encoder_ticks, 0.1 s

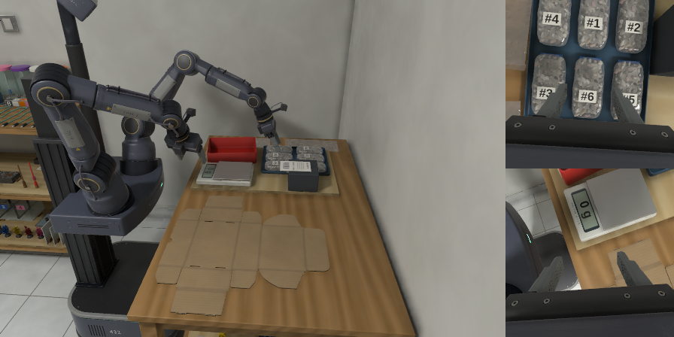R joints 0 2 17 118 5 52 -63, 359 -88 161, 12 45 -88, 97 -26 0, 80. L joints -7 41 -3 74 -27 45 17, 655 199 87, 41 0 -91, 0 -100 0, 66. Torso joints 367. Base. Camera 659 -1196 741, -7 87 -48, 100 8 0
2045,2068,2238,3389,2110,2636,1336,80,1964,2513,2014,2890,1739,2558,2244,66,367,0,0,2048

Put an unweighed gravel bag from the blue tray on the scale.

2045,2068,2238,3389,2110,2637,1336,80,1968,2524,2010,2899,1737,2538,2248,66,367,0,0,2048
